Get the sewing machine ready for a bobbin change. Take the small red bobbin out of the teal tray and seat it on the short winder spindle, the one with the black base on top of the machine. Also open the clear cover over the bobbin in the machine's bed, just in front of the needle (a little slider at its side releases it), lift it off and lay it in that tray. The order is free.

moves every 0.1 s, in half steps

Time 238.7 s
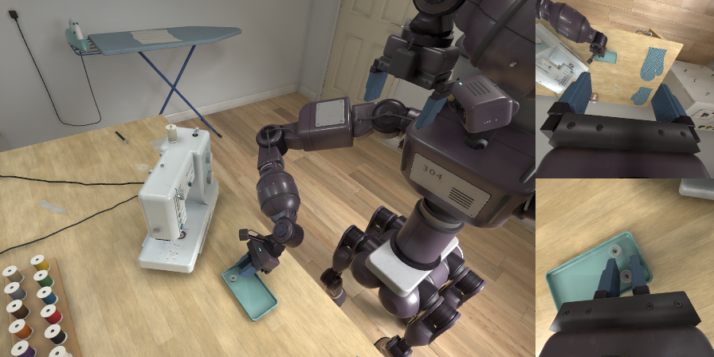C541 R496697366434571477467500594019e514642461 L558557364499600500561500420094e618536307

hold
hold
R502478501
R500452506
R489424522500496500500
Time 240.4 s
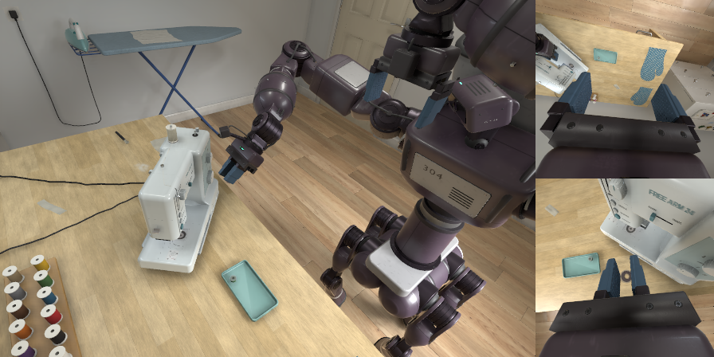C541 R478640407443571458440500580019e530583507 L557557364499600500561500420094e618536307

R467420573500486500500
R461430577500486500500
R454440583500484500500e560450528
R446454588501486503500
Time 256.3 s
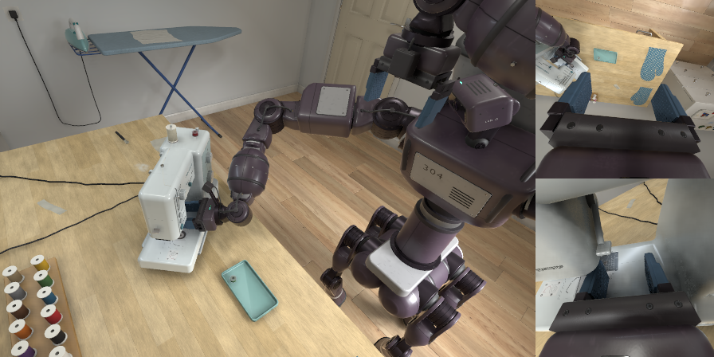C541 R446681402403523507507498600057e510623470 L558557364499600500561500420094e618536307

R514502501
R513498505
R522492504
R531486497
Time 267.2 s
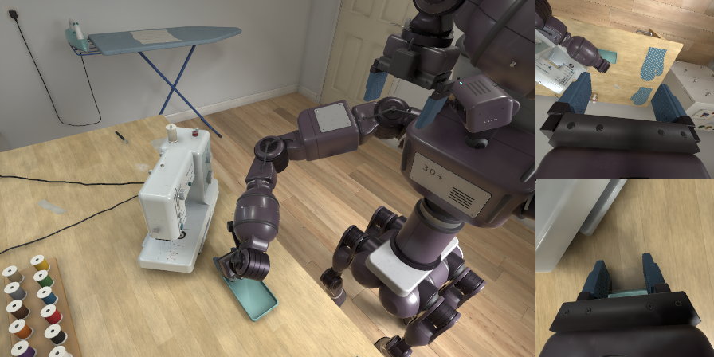C541 R483698377457572555578500562048e512637434 L557557364499600500561500420094e618536307

hold
R500500500500500500496
hold
R500502500500500500496
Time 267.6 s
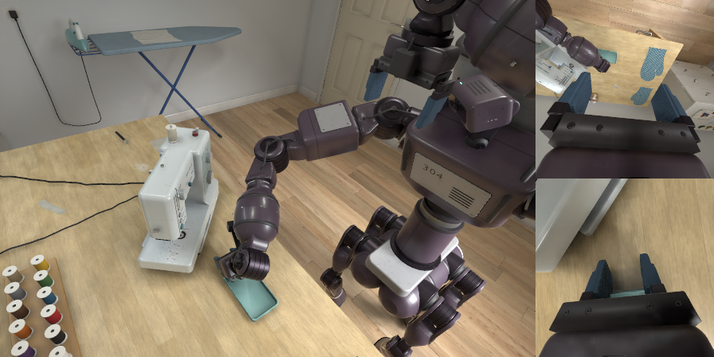C541 R483698377457572555578500562045e512637434 L557557364499600500561500420094e618536307

hold
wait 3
R499486502
R500472500
R501460496499498502500e490468503
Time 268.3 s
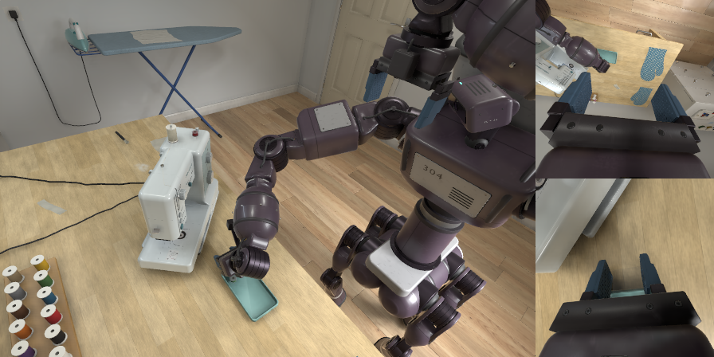C541 R482696377457572555578500562045e511636434 L557557364499600500561500420094e618536307

R507462492499496502500e489460496
R509472488502488505500e491466494
R511488483504478506500
R516496476507470509500
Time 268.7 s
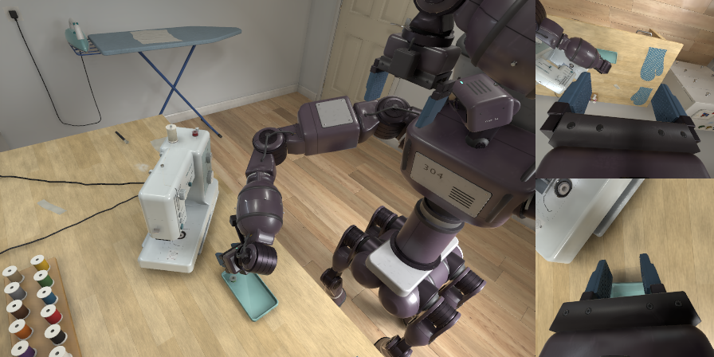C541 R484690375450570551572502569045e510629434 L557557364499600500561500420094e618536307

R520494471506466511500
R523496468506466513500
R522498468506466513500
R522500466507466514500
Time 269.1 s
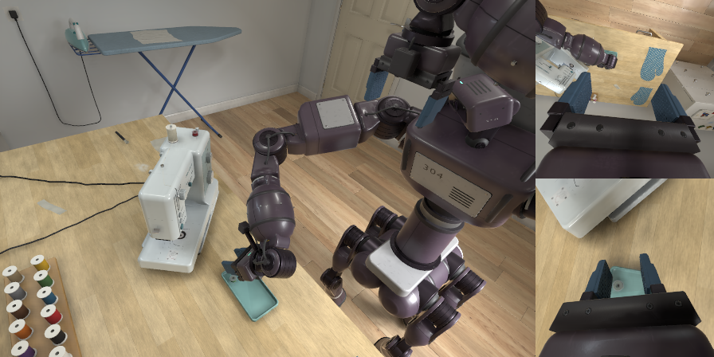C541 R488689368433563539553504585045e510628431 L558557364499600500561500420094e618536307

R522498466506464511500
R524498467506464511500
R523498468506466513500
R524498467506466513500
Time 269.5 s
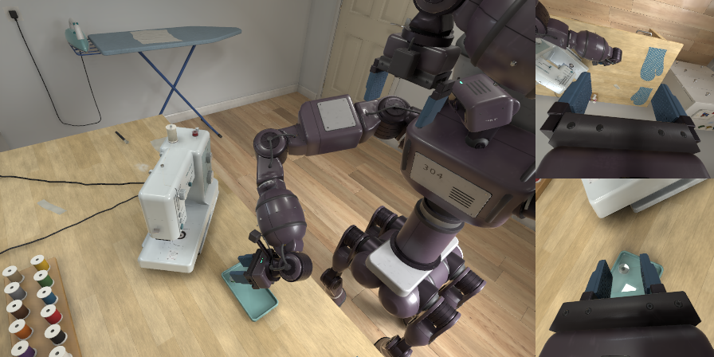C541 R493689361419555523530504595045e510627428 L558557364499600500561500420094e618536307

R524498467506466511500
R521498470506468511500
R519498475504472510500
R514500480503480508500
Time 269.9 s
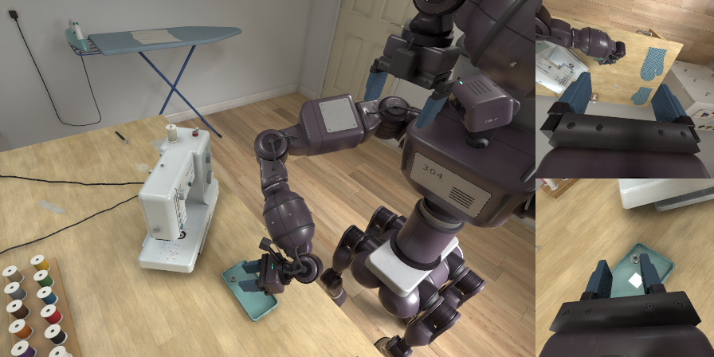C541 R498688355412547506507501600045e510626425 L557557364499600500561500420094e618536307

R511502487502488505500
R505500493501494503500
hold
hold
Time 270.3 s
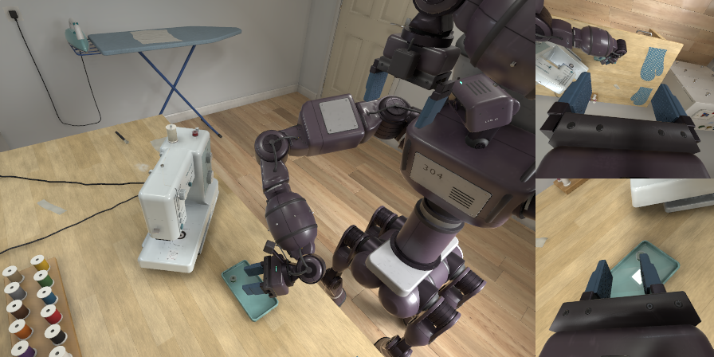C541 R499688353411545501501500600045e510626424 L557557364499600500561500420094e618536307

hold
R498518499501500498500
R496532500
R497534501e506514491
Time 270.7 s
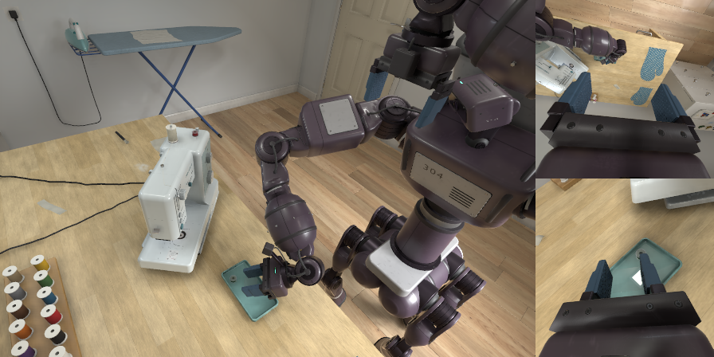C541 R499692353411546501501500600045e511628424 L557557364499600500561500420094e618536307

R497524501
R501518498
R502518501500500500510
R500510500500500500508
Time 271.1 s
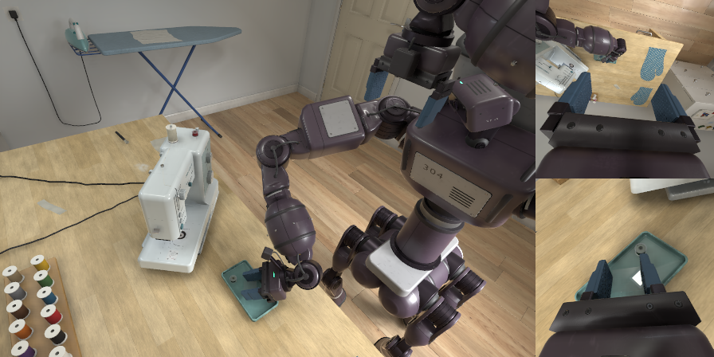C541 R499696353411546501501500600045e512629423 L558557364499600500561500420094e618536307

hold
hold
hold
hold
hold
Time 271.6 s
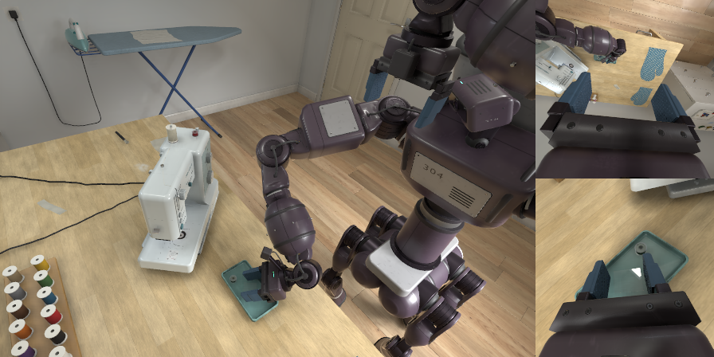C541 R499696353412547501501501600053e512629423 L558557364499600500561500420094e618536307

hold
R500490500
R502474501
R504460500
R515456500501502503540
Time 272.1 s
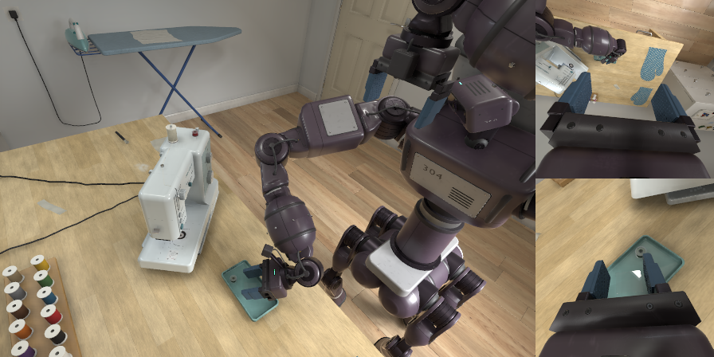C541 R499692353411546501501500600053e511627424 L557557364499600500561500420094e618536307

R532454500500502500540
R546450499500500500540
R551450501500500500540
R549452500500500500530
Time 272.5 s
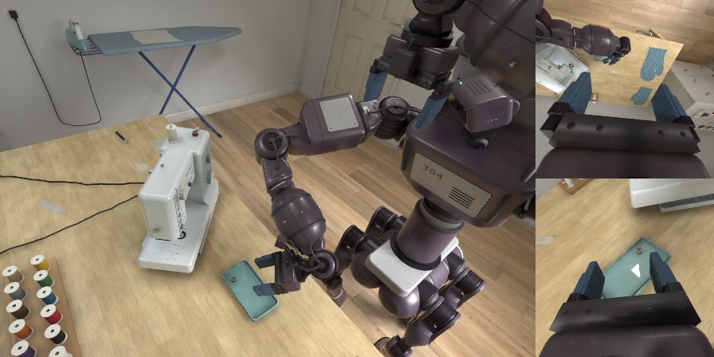C541 R507681353411546501501500600078e510623423 L557557364499600500561500420094e618536307

R539462498
R527474498
R513490501
hold
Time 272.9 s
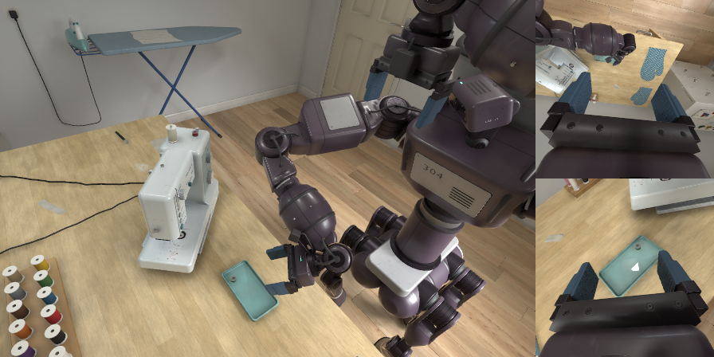C541 R514675353411546501501500600094e510621421 L557557364499600500561500420094e618536307

R500500500
R500500500
hold
hold
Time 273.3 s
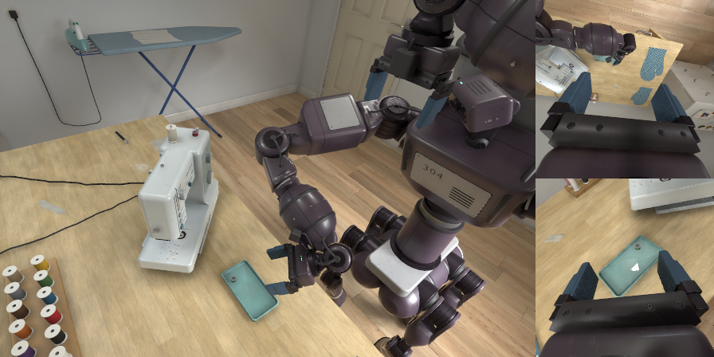C541 R514675353411546501501500600094e510621421 L558557364499600500561500420094e618536307

hold
hold
hold
hold
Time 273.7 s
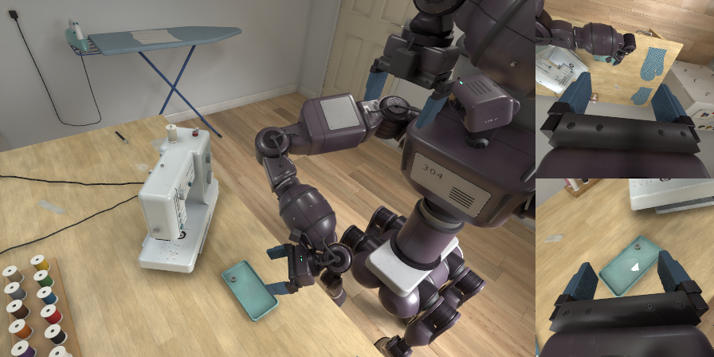C541 R514675353411546501501500600094e510621421 L557557364499600500561500420094e618536307

done
